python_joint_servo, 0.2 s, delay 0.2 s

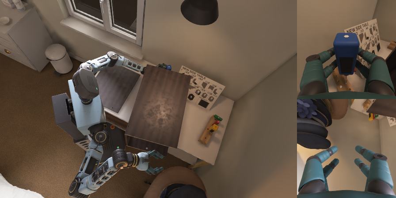R joints 85 127 -32 130 99 -75 -58, 332 -473 1420, 82 -30 -50, 34 94 0, 40, tips 18 -28 131, 19 28 131, -19 29 131, -19 -28 131. L joints 58 37 -85 60 142 22 29, 744 268 985, 96 -8 -26, -8 -100 -1, 34, tips 18 25 130, 19 -26 130, -19 -25 131, -19 25 130. Torso joints 811. Base. Camera 171 -523 2448, 20 36 -91, 95 -32 8
right.servo_j([1.479, 2.223, -0.562, 2.264, 1.731, -1.305, -1.015])
right.gripper.move(0.040)
right.move_thumb(0.018, -0.028, 0.131)
right.move_index(0.019, 0.028, 0.131)
right.move_middle(-0.019, 0.029, 0.131)
right.move_ring(-0.019, -0.028, 0.131)
left.servo_j([1.017, 0.644, -1.485, 1.050, 2.476, 0.385, 0.514])
left.gripper.move(0.034)
left.move_thumb(0.018, 0.025, 0.130)
left.move_index(0.019, -0.026, 0.130)
left.move_middle(-0.019, -0.025, 0.131)
left.move_ring(-0.019, 0.025, 0.130)
torso.move(0.811)
base.move(0.000, 0.000, 0.000)

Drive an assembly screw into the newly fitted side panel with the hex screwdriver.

right.servo_j([1.480, 2.224, -0.563, 2.264, 1.732, -1.305, -1.016])
right.gripper.move(0.041)
right.move_thumb(0.018, -0.029, 0.131)
left.servo_j([1.117, 0.725, -1.553, 1.192, 2.693, 0.423, 0.359])
left.gripper.move(0.020)
left.move_thumb(0.018, -0.011, 0.113)
left.move_index(0.020, 0.028, 0.086)
left.move_middle(-0.018, 0.028, 0.085)
left.move_ring(-0.018, -0.028, 0.089)
